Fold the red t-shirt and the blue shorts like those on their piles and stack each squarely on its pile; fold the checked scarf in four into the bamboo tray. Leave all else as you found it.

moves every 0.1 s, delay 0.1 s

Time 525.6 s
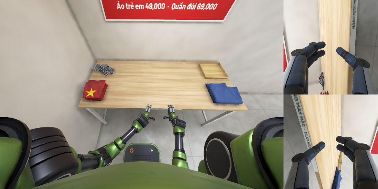C558 R566712341495530595498405530027t500478646i512521647m488521647e549653214 L517712342533531589490595471026t500522645i512479646m488479646e443657237 E500557

B501557499
B501554499
B502550500
B502546500
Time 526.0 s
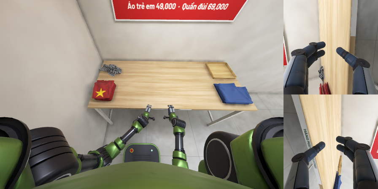C558 R566712341495530595498405530027t500478646i512521647m488521647e549653214 L517712342533531589490595471026t500522645i512479646m488479646e443657237 E500557

B501542499
B501538499
B501534500
B501530500
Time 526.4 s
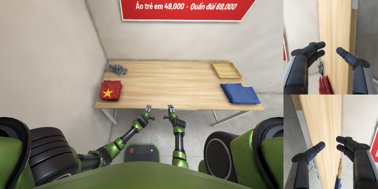C558 R566712341495530595498405530027t500478646i512521647m488521647e549653213 L517712342533531589490595471026t500522645i512479646m488479646e443657236 E500557

B501525500
B501520500
B500515500
B500510500
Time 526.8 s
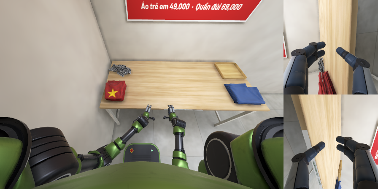C558 R566712341495530595498405530027t500478646i512521647m488521647e549653214 L517712342533531589490595471026t500522645i512479646m488479646e443657237 E500557

B500505500
hold
hold
hold
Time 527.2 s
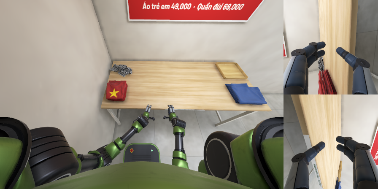C558 R566712341495530595498405530027t500478646i512521647m488521647e549653214 L517712342533531589490595471026t500522645i512479646m488479646e443657237 E500557

B504498500
B510494500
B518489500
B525484500
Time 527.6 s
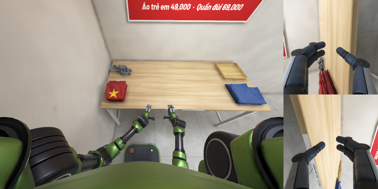C558 R566712342495530595498405530027t500478646i512521647m488521647e549653215 L517712343533530590490595471026t500522645i512479646m488479646e443657238 E500557

B532479500
B538475500
B543472501
B548469501
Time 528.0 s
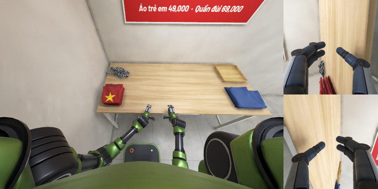C558 R566712341495530595498405530027t500478646i512521647m488521647e549653214 L517712342533531589490595471026t500522645i512479646m488479646e443657237 E500557

B552467500
B555465500
B557463501
B558462501
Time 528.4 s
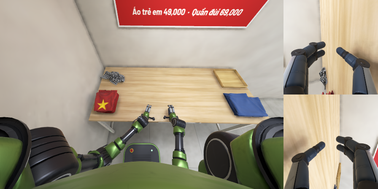C558 R566712341495530595498405530027t500478646i512521647m488521647e548653214 L517712342533531589489595471026t500522645i512479646m488479646e443657237 E500557

B559462500
B558462500
B557463500
B554465500
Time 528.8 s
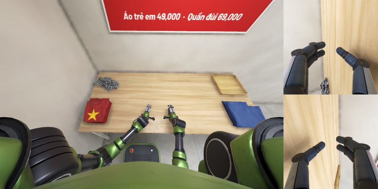C558 R565713341495530595498405530027t500478646i512521647m488521647e548653214 L516712342532531589489595471026t500522645i512479646m488479646e442657236 E500557

B551468500
B546471501
B541473501
B536477500
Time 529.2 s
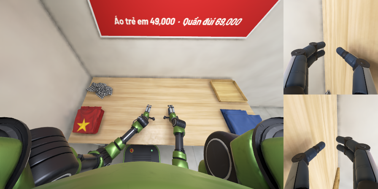C558 R565713340495530595499405530027t500478646i512521647m488521647e547653213 L516712341532531589489595471026t500522645i512479646m488479646e442657236 E500557

B530481500
B523485500
B515490500
B508495500
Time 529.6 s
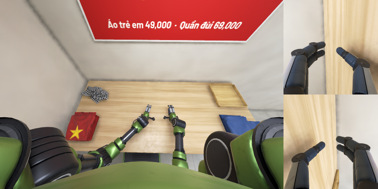C558 R565713340495530595499405530027t500478646i512521647m488521647e547653212 L516712341532531589489595471026t500522645i512479646m488479646e442657235 E500557

hold
hold
hold
hold
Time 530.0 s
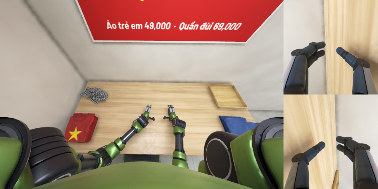C558 R565712341495530595498405530027t500478646i512521647m488521647e548653213 L516712341532531589489595471026t500522645i512479646m488479646e442657236 E500557

hold
hold
hold
hold
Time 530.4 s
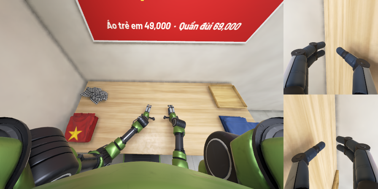C558 R565713341495530595498405530027t500478646i512521647m488521647e548653213 L516712342532531589489595471026t500522645i512479646m488479646e442657236 E500557

hold
L496496500500498499500t500502500i500498500m500498500
L492494502499495497500
L486491507498490495500
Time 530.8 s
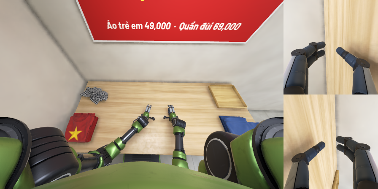C558 R566712341495530595498405530027t500478646i512521647m488521647e548653214 L516712342532531590490595471027t500522645i512479646m488479646e443657237 E500557

L480490511497487494500
L475489515497483492500
L470489518497480491500
L467489519497478490500
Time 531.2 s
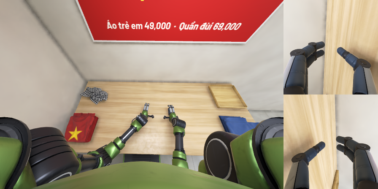C558 R566713341495530595498405530027t500478646i512521647m488521647e548653214 L511709345523532592499595468030t500524645i512477647m488477646e442657236 E500557

L465489519497478489500
L464490518497478489500
L462491516497478489500
L462491515497477489500
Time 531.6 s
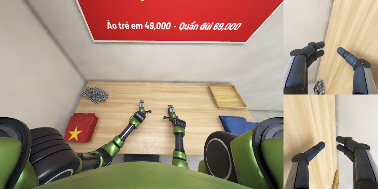C558 R566713341495530595498405530027t500478646i512521647m488521647e548653214 L499706351504533594518592466030t500524645i512477647m488477646e443657236 E500557

L461491514497477489500
L461492513497477489500
L461493512497478489500
L461494511498478489500
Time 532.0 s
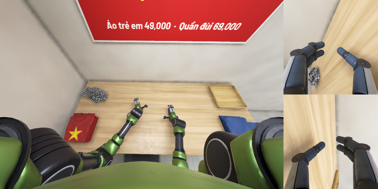C558 R566713341495530595498405530027t500478646i512521647m488521647e548653214 L487704356485537592537588470030t500524645i512477647m488477646e443657237 E500557

L461494510498477488500
L461495508498477488500
L461495507498477489500
L460495506498478489500
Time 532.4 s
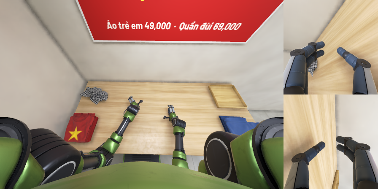C558 R566713341495530595498405530027t500478646i512521647m488521647e548653214 L474702359469543585555581479030t500524645i512477647m488477646e444657238 E500557

L460496506499478489500
L461497504499478489500
L461498503499477488500
L461498502499477488500
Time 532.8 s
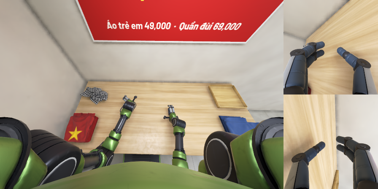C558 R566713341495530595498405530027t500478646i512521647m488521647e548653214 L461701361455549575568573493030t500524645i512477647m488477646e445657240 E500557

L462498502499478488500
L462498502499478489500
L463499501499478489500
L463500500500478489500
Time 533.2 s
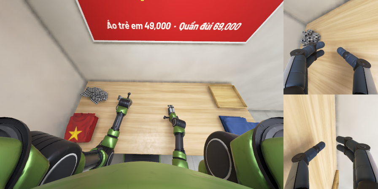C558 R566713341495530595498405530027t500478646i512521647m488521647e548653214 L448701362445557561577563510030t500524645i512477647m488477646e445657242 E500557

L465500499500479489500
L475500499500484492500
L486499499
hold
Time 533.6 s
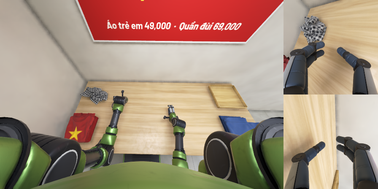C558 R566712341495530595498405530027t500478646i512521647m488521647e548653213 L437701361440564548579554528030t500524645i512477647m488477646e445656244 E500557

hold
hold
L489501500500493496500
L478502500500487492500
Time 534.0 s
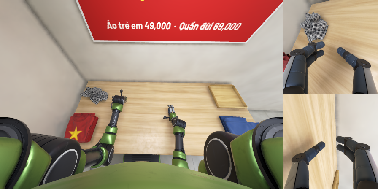C558 R566712341495530595498405530027t500478646i512521647m488521647e548653213 L436701361439565546579553531030t500524645i512477647m488477646e445656245 E500557

L470502500500481489500
L467502499500479488500
L466501498501478488500
L467502497501478488500
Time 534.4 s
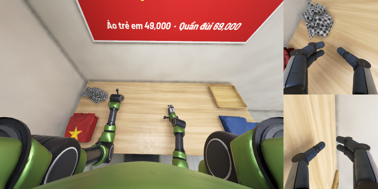C558 R566713341495530595498405530027t500478646i512521647m488521647e548653214 L428702361439571535578545544030t500524645i512477647m488477646e445656247 E500557

L467503497501478488500
L468503498501478488500
L469503498501478488500
L469503498502478488500
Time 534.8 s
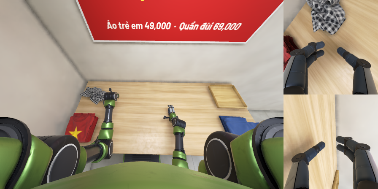C558 R566712341495530595498405530027t500478646i512521647m488521647e548653214 L418704360442579522570535562030t500524645i512477647m488477646e444656251 E500557

L470503498502478488500
L470503498502478488500
L471503498502479488500
L471503498502479488500
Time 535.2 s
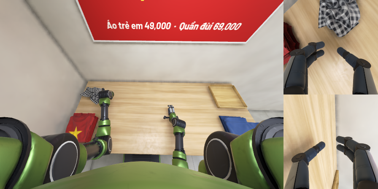C558 R566712341495530595498405530027t500478646i512521647m488521647e548653213 L408705359450586510557525579030t500524645i512477647m488477646e441655255 E500557

L471503498503479488500
L471503498503478488500
L472503499503478488500
L472502499503478488500
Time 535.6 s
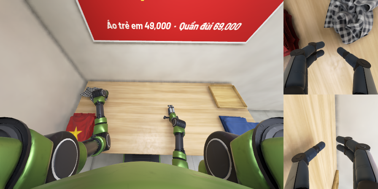C558 R566712341495530595498405530027t500478646i512521647m488521647e548653213 L399707359460592501540516591030t500524645i512477647m488477646e438654259 E500557

L472502500503479488500
L472502500503479488500
L473502499504479488500
L473501499504479488500
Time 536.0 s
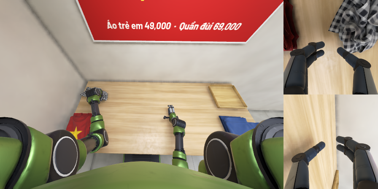C558 R566712341495530595498405530027t500478646i512521647m488521647e548653213 L391708359474596497518509598030t500524645i512477647m488477646e434653263 E500557

L473500499504478488500
L473500500505479488500
L474501500504480489500
L477501501504482490500
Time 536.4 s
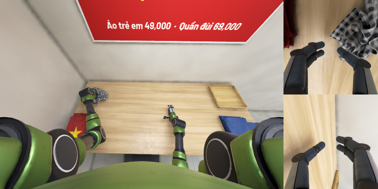C558 R566712341495530595498405530027t500478646i512521647m488521647e548653213 L382708359488599496496503600030t500524645i512477647m488477646e430651266 E500557

L481502502503486492500
L486502503503490494500
L492502502502494496500
hold
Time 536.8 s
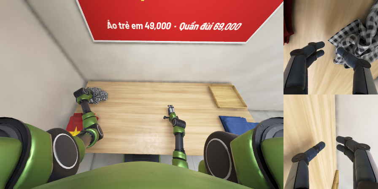C558 R566712341495530595498405530027t500478646i512521647m488521647e549653213 L376709359498600499479501598030t500524645i512477647m488477646e426649269 E500557

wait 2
L500499499
hold
Lt500504500i500496500m500496500
L500499499500502501500t500505500i500495500m500495500
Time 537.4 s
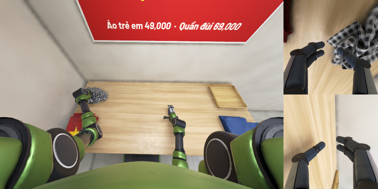C558 R566712341495530595498405530027t500478646i512521647m488521647e549653213 L375710360500600500476500597030t500524645i512477647m488477646e425649269 E500557

L501499499500505501500
L501498499500510500500
L501498499500514500500
L500498499500517500500
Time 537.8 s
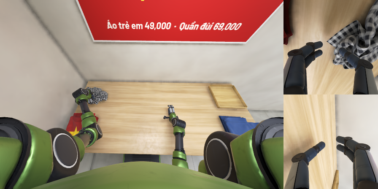C558 R566712341495530595498405530027t500478646i512521647m488521647e548653213 L375710360500600500483500598040t500529646i512472647m488472647e425649269 E500557

L501498498500520500500
L501498498500522500500
L501498498500523500500
L501498498500523500500
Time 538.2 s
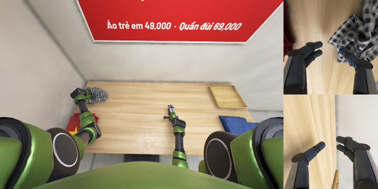C558 R566712341495530595498405530027t500478646i512521647m488521647e549653213 L375710359500600500504500600040t500529646i512472647m488472647e423648270 E500557

L501497498501523500500
L501497498501523500500
L501498498500523499500
L501498498500523499500
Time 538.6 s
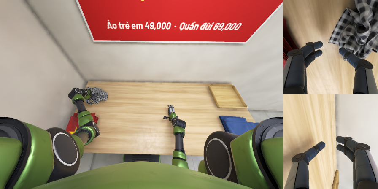C558 R566712341495530595498405530027t500478646i512521647m488521647e549653213 L375709359499600500529500596040t500529646i512472647m488472647e421647272 E500557

L501498498500523500500
L501497498500523500500
L501497498500523500500
L501497498500523500500
